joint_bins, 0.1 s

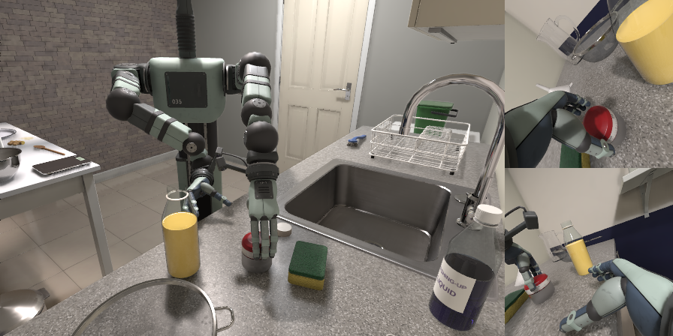R joints 84 -9 61 77 41 78 55, 590 114 46, 73 61 -31, 66 -75 7, 81, tips 13 -11 103, 18 88 105, 3 90 106, -10 90 102. L joints 106 3 8 45 7 -23 -9, 733 212 59, -1 0 -100, -100 -1 1, 75, tips 13 3 105, 18 -83 105, 3 -85 105, -10 -83 102. Torso joints 782. Camera 1191 169 395, -93 6 -37, 6 100 1

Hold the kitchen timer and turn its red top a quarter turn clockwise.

128 128 128 128 128 128 128 255 128 128 128 128 128 128 128 128 128 128 128 128 128 128 128 129 128 129 128 235 128 128 128 128 128 128 128 128 128 128 128 128 128
